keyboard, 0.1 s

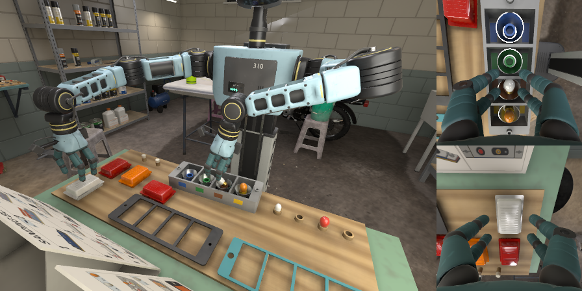R -416 380 525, 0 100 0, -91 0 42, 63, tips 19 -40 131, 19 40 131, -19 40 131, -19 -40 131. L 10 376 543, -20 98 9, 38 -1 92, 31, tips 19 23 131, 19 -24 131, -19 -23 131, -19 23 131. Base. Camera 464, 2 47 89, 100 -4 0

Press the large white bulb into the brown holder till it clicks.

L> a1 f6 w1 k1 l2
